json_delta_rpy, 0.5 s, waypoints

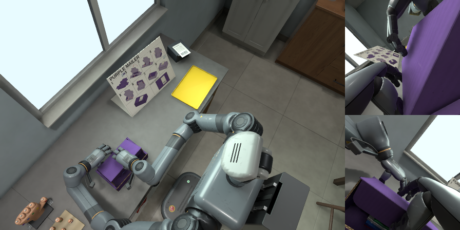R 492 122 122, 21 -2 -98, 97 -10 21, 67, tips 17 5 123, 27 89 125, 6 89 125, -16 89 121. L 598 143 53, 0 -34 -94, 0 94 -34, 58, tips 16 -9 124, 27 -83 125, 6 -83 125, -16 -84 121. Camera 189 248 1232, 19 -40 -90, -83 -55 6

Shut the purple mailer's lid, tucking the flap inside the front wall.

{"right": {"position": {"x": -5.3, "y": -0.7, "z": -20.8}, "rotation": {"roll": -0.7, "pitch": -3.4, "yaw": 0.0}, "grip": 0.55, "thumb": {"thumb_x": 0.3, "thumb_y": 4.7, "thumb_z": 1.0}, "index": {"index_x": 0.3, "index_y": 0.2, "index_z": 0.0}, "middle": {"middle_x": 0.0, "middle_y": 0.2, "middle_z": 0.0}, "ring": {"ring_x": -0.3, "ring_y": 0.2, "ring_z": 0.0}}, "left": {"position": {"x": -0.3, "y": -0.1, "z": -0.5}, "rotation": {"roll": 0.0, "pitch": -0.1, "yaw": 0.0}, "grip": 0.49, "thumb": {"thumb_x": 0.5, "thumb_y": -8.7, "thumb_z": -0.9}, "index": {"index_x": 0.0, "index_y": 5.0, "index_z": 0.0}, "middle": {"middle_x": 0.0, "middle_y": 2.1, "middle_z": -1.0}, "ring": {"ring_x": 0.0, "ring_y": -0.1, "ring_z": 0.0}}}
